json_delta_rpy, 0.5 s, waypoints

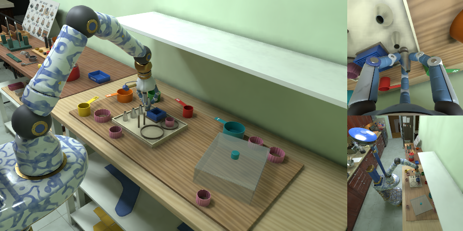R 588 48 928, 20 6 -98, 77 60 20, 23, tips 0 -20 146, 16 9 146, -18 10 146. Base. Camera -218 -804 1585, 65 55 -52, 68 -73 6

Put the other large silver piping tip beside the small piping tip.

{"arm": {"position": {"x": -1.4, "y": 1.5, "z": -2.0}, "rotation": {"roll": 0.1, "pitch": 0.2, "yaw": 0.0}, "grip": 0.06, "thumb": {"thumb_x": 0.0, "thumb_y": 5.1, "thumb_z": -2.0}, "index": {"index_x": -4.1, "index_y": -3.0, "index_z": -2.0}, "middle": {"middle_x": 7.0, "middle_y": -5.0, "middle_z": -3.0}}, "base": {"forward": 0.1, "left": 0.0, "turn_left": 0.0}}
